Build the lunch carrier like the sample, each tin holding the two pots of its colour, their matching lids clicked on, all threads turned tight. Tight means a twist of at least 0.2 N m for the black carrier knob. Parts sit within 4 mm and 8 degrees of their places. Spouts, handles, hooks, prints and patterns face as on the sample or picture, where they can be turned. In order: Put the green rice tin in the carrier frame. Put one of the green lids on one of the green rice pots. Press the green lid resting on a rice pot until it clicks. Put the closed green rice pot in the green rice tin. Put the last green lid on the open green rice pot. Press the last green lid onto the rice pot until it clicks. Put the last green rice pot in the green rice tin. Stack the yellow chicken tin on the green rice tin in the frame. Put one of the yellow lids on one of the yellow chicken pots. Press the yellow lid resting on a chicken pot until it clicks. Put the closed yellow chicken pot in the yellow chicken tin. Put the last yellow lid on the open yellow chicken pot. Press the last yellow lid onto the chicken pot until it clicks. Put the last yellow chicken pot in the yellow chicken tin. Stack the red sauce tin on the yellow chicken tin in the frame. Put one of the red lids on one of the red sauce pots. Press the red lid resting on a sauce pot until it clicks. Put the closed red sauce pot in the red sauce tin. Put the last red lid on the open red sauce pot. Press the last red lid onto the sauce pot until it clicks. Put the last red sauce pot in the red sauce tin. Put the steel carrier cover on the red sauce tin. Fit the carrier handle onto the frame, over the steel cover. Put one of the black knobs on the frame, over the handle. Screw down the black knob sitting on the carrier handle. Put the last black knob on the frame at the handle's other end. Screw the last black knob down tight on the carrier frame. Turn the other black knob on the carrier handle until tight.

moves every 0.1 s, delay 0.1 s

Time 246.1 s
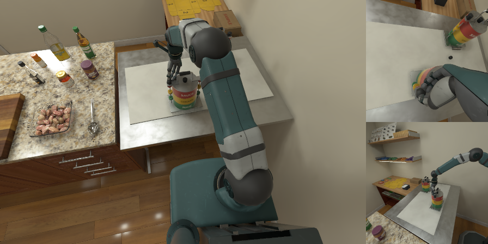C563 R481672402465580451546560565018t515531624i524564625m506564625e513571333 E496562

Ri500502500
R499500500500496500500
R496500502500478500500
R493500503500457500500
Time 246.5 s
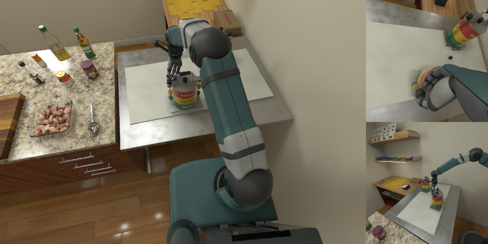C563 R481672402466580450545560566025t515527624i524567625m506567625e513571333 E496562

R490501503500445500500
R490501501500442500500
R490500498500441500500
R490499495500440500500
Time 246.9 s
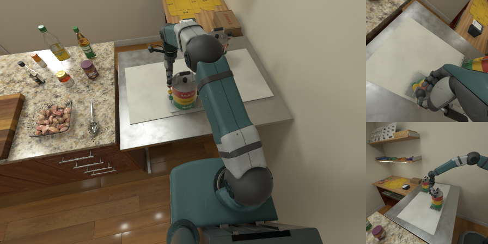C563 R479673403505580440493560579025t515527624i524567625m506567625e510578335 E496562

R491500493500440500500
R492500492500440500500
R495500491500441500500
R496499490500441500500
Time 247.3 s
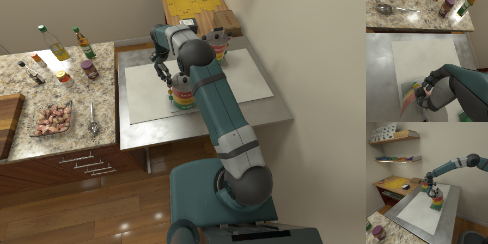C563 R477673401549580465435560547025t515527624i524567625m506567625e505580334 E496562

R499499490500441500500
R501500489500442500500
R503500490500443500500
R505500491500443500500
